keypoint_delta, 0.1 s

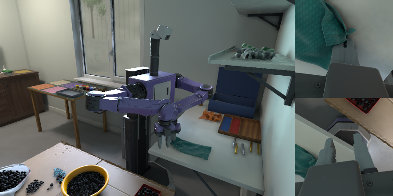R 95 539 801, 1 100 0, -96 0 -27, 33. L 178 637 988, 12 99 -6, -89 13 44, 3. Base. Camera 651, 1 33 94, 100 -2 0

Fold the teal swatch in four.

R500500500 L509471495491501505499502501 B500500500
